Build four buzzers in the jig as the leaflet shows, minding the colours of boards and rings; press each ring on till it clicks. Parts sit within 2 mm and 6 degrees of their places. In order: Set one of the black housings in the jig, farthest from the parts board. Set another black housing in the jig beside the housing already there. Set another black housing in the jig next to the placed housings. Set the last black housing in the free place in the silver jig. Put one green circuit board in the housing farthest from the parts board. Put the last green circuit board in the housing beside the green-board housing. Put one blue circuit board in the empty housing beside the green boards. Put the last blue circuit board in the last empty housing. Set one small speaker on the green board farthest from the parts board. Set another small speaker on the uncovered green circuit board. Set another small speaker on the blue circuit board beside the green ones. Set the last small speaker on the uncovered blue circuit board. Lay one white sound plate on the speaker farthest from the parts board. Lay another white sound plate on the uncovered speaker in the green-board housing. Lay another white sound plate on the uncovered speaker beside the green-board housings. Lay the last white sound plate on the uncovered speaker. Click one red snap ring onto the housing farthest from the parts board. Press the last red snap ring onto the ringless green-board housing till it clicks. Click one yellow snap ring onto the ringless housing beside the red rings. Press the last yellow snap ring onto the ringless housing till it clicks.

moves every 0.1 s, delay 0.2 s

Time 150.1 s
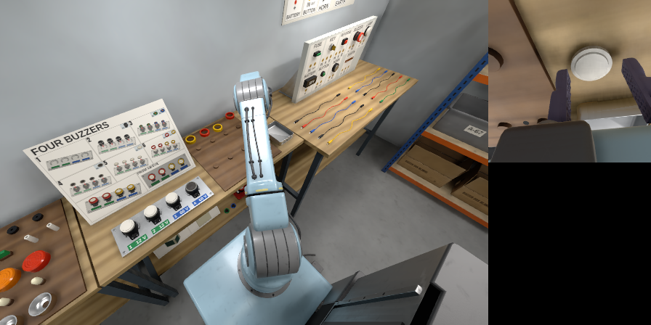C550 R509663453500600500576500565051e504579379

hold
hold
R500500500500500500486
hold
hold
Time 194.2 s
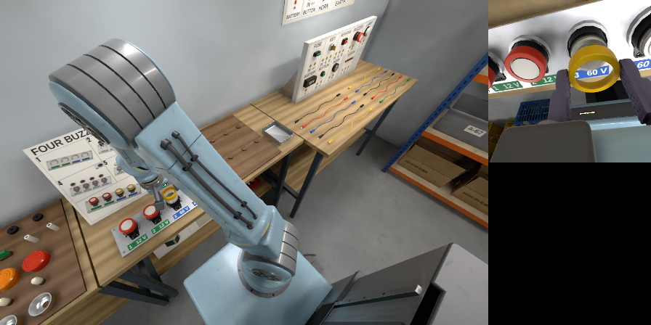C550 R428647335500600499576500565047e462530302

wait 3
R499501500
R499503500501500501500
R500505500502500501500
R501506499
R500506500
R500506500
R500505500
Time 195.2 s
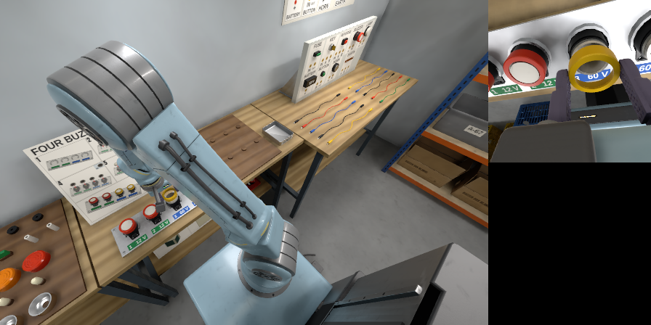C550 R428650335499600501576500565047e461531302

R500504500
R500504500
R500504499
R500504499
R500500500
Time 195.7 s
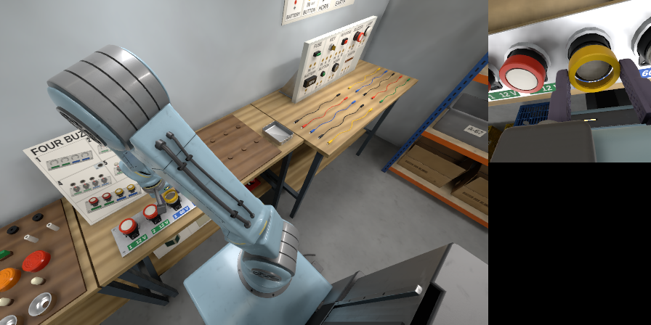C550 R427652335499600501576500565047e459532303

hold
hold
hold
hold
hold
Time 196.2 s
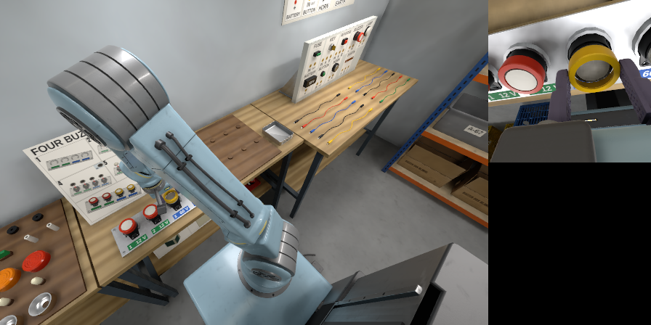C550 R428652335499600501576500565047e459532303

R500501500
R500502500
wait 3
R500501500
R500502500
R500504500
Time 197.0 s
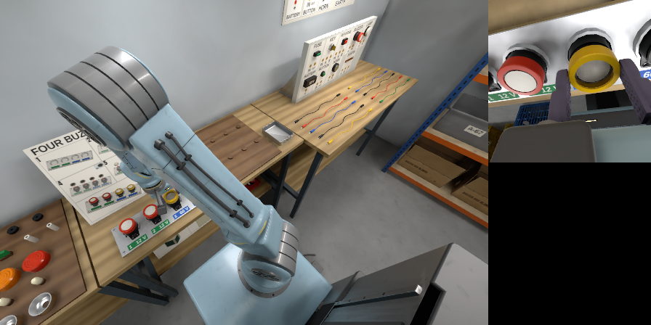C550 R428653335499600501576500565047e459533304

R500504500
R500503500
hold
hold
hold
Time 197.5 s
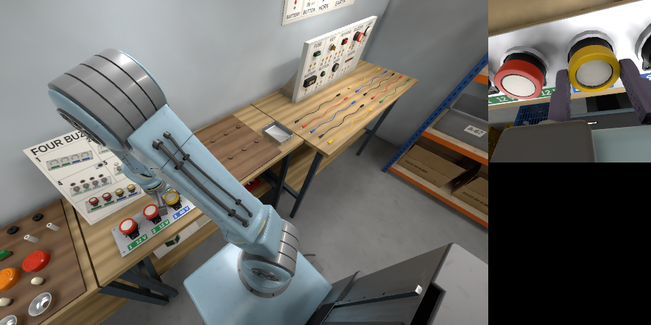C550 R428654335499600501576500565047e458534304

R500504500
R500508500
R500510500
R500513500
R500513500
hold
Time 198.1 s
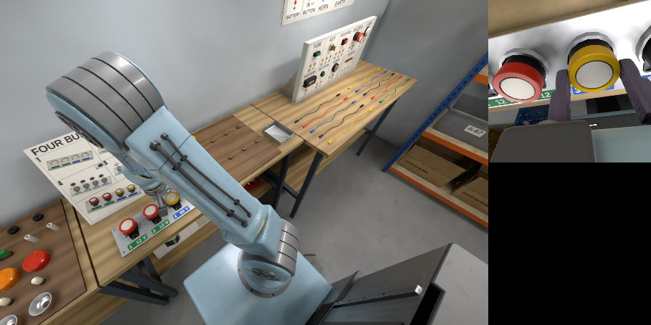C550 R427655335500600502576499565047e456534304

hold
R500506500
R500500500
R500499500
hold
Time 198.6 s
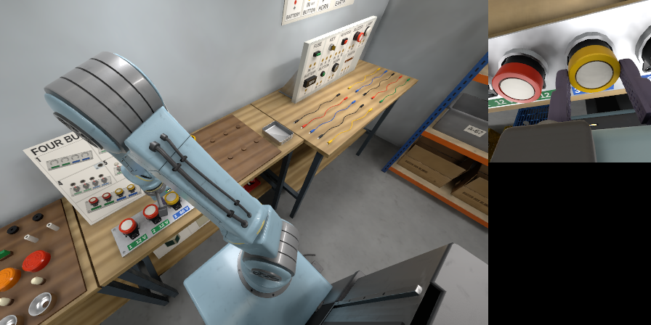C550 R428655335500600501576499565047e457534304

hold
R499500500500500500510
R499500500500500500507
hold
hold
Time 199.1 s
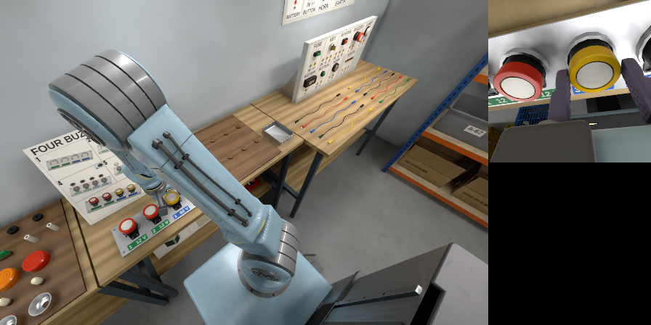C550 R427655335499600501576500565054e458534305

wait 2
R500499499
R499497499
R499488499
R501479502
R507477513500496501500
R512482525501492502500
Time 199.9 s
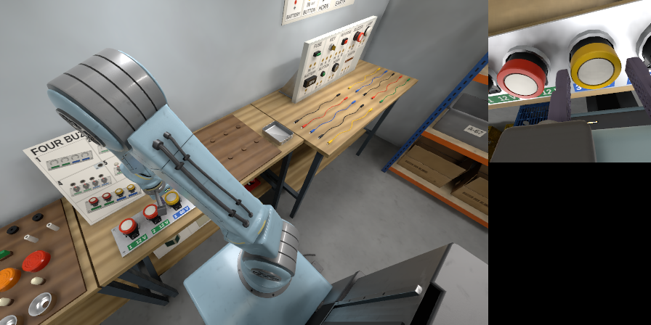C550 R427651334499600501576500565054e461531302

R519492539501488503500
R524499548501484504500
R525504554502483505500
R524504555502482505500
R521503554502481505500
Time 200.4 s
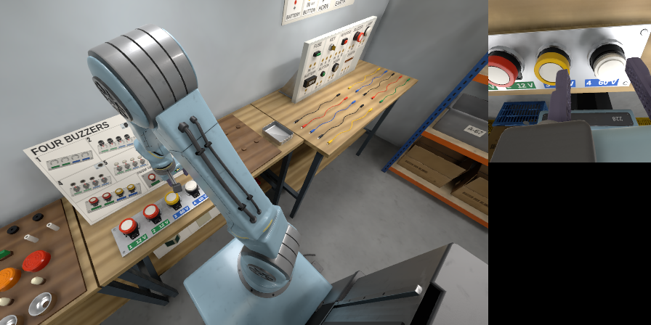C550 R438646356493600502558502582054e472530317

R517503555502479506500
R513504557503478506500
R507504559503479506500
R497504561502480506500
R488504560502482505500e505530540
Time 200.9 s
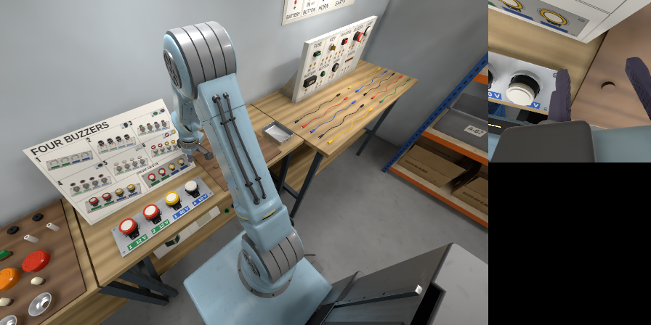C550 R446648387482598501522503598054e484537341

R479505555502483505500e498533535
R473505544502484504500
R477508530502488503500
R485515515
R494514505
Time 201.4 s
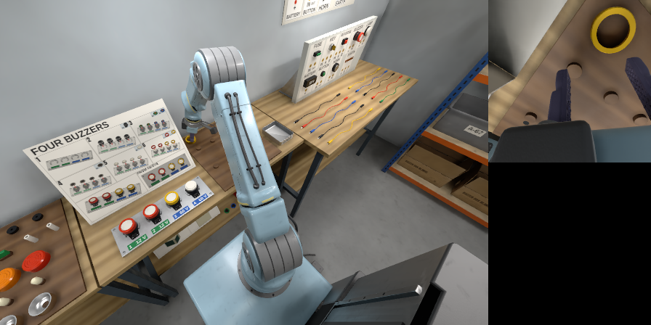C550 R437650412475597498493500600054e484553359

R497506501
hold
hold
hold
R500507500
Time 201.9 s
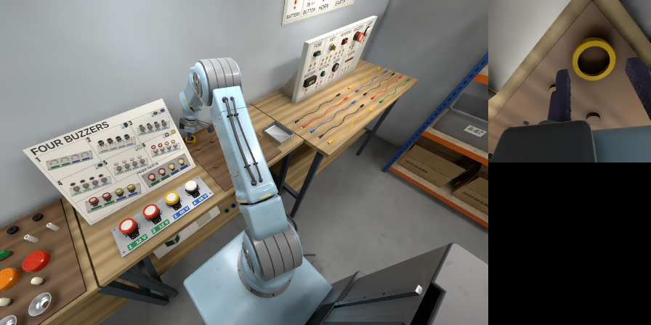C550 R434654415474597498491500600054e482556361

R500515500
R500518500
R500514500
R500508502
R500503503
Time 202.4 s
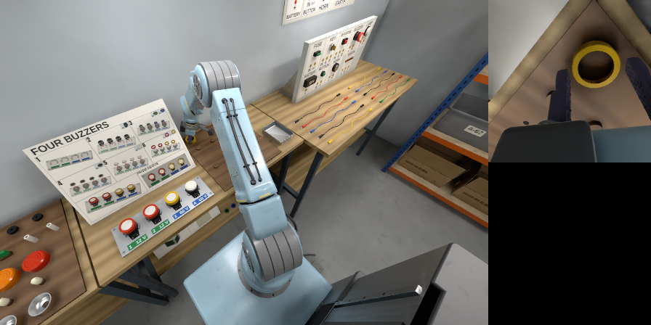C550 R434660415474597498491500600054e482560363

hold
R500500500
R500500500500499500482
hold
hold
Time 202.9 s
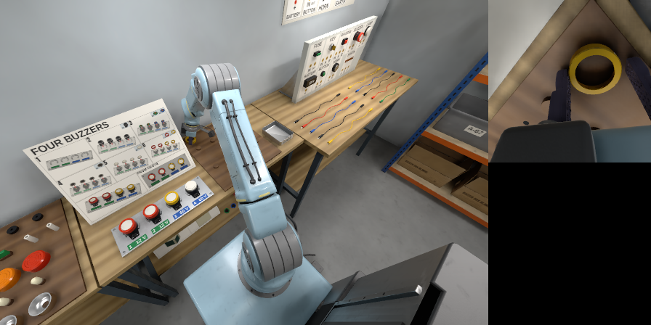C550 R434661416474597498490500600052e482561364

hold
hold
hold
hold
hold
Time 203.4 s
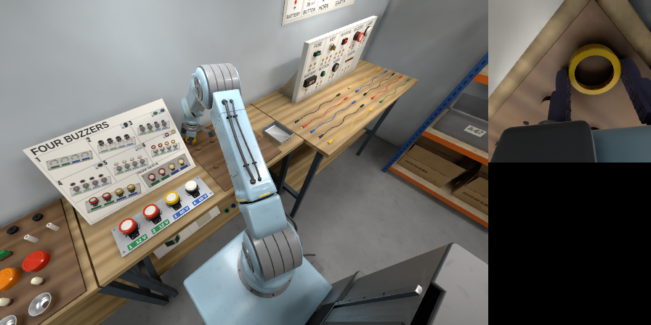C550 R434661416474597498490500600047e482561364

R501489499
R503479496500501500500
R512478486500507500500
R520484475499512500500
R522487461500515500500
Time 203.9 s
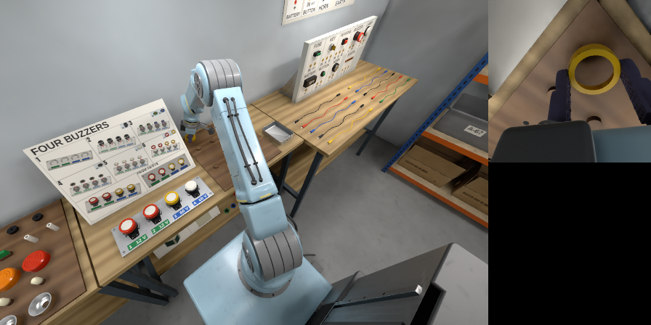C550 R438654412474597499497500600047e484554360

R520489449500517500500
R514490442500521500500
R508491442499524499500
R502492441499526499500
R499491441500526499500
